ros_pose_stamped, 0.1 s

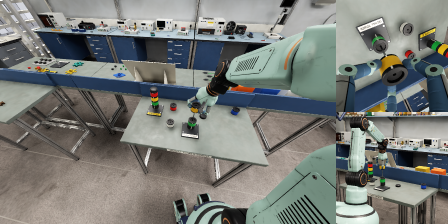R 441 -33 1077, 35 15 -93, 87 33 38, 45, tips 0 -30 146, 27 15 146, -27 15 146. Base. Camera 51 195 1501, 66 -13 -74, -19 -98 0
pose: {position: {x: 0.4409, y: -0.0334, z: 1.0769}, orientation: {x: 0.557, y: 0.808, z: 0.162, w: 0.104}}
gripper: {position: 0.0451}
thumb: {thumb_x: 0.0000, thumb_y: -0.0301, thumb_z: 0.1455}
index: {index_x: 0.0270, index_y: 0.0151, index_z: 0.1457}
middle: {middle_x: -0.0266, middle_y: 0.0151, middle_z: 0.1458}
base: {forward: 0.0000, left: 0.0000, turn_left: 0.000}

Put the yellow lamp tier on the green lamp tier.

pose: {position: {x: 0.4410, y: -0.0334, z: 1.0531}, orientation: {x: 0.557, y: 0.808, z: 0.162, w: 0.105}}
gripper: {position: 0.0301}
thumb: {thumb_x: 0.0000, thumb_y: -0.0238, thumb_z: 0.1434}
index: {index_x: 0.0142, index_y: 0.0108, index_z: 0.1417}
middle: {middle_x: -0.0137, middle_y: 0.0098, middle_z: 0.1417}
